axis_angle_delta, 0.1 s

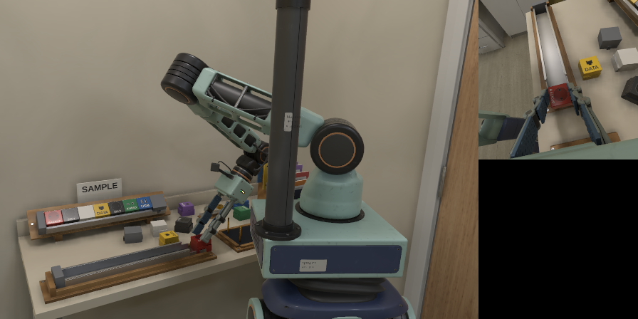R 271 274 889, -29 56 -78, 88 47 1, 41. Base. Camera -761 278 1349, 97 -9 -23, -8 -100 4

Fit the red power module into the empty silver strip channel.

position: -1.0 1.8 -0.2; rotation: -0.80 0.56 0.22 0.3; gripper: 3.2
base: 0.0 0.0 0.0
